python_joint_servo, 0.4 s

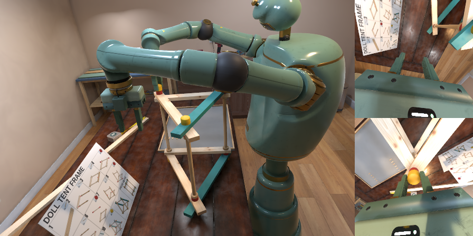R joints 117 6 -113 56 -93 108 -153, 537 -65 446, 0 0 -100, 30 95 0, 32. L joints 124 38 -120 59 -104 119 -113, 535 357 484, 0 0 -100, -100 -2 0, 46. Torso joints 545. Base. Camera 289 936 825, 16 -86 -48, -99 -11 -12
right.servo_j([2.038, 0.111, -1.969, 0.983, -1.618, 1.891, -2.667])
right.gripper.move(0.032)
left.servo_j([2.164, 0.655, -2.092, 1.031, -1.816, 2.076, -1.974])
left.gripper.move(0.046)
torso.move(0.545)
base.move(0.000, 0.000, 0.000)

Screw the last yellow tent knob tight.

right.servo_j([2.032, 0.119, -1.958, 0.993, -1.630, 1.890, -1.762])
right.gripper.move(0.000)
